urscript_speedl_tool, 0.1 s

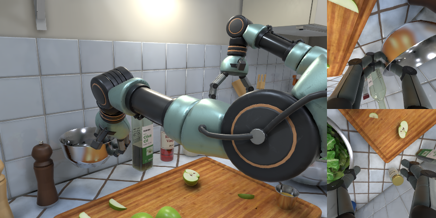R 220 160 759, -9 99 -9, -99 -10 -3, 92, tips 0 -58 146, 12 52 147, -12 52 147. L -140 261 606, -17 81 57, -90 -36 25, 0, tips 0 7 144, 12 -5 146, -12 -3 145. Camera 410, 0 24 97, 100 -1 0

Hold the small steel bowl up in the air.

speedl(in_tool([0.051, 0.025, 0.024, -0.16, 0.24, 1.57]), a=5) # right
rq_move(102) # right
set_thumb([0.000, 0.024, 0.002]) # right
set_index([0.000, -0.023, 0.002]) # right
set_middle([0.000, -0.023, 0.002]) # right
speedl(in_tool([-0.057, -0.082, -0.093, 0.12, -0.07, 0.14]), a=5) # left
rq_move(255) # left
set_thumb([0.000, 0.000, 0.000]) # left
set_index([0.000, 0.000, 0.000]) # left
set_middle([0.000, 0.000, 0.000]) # left
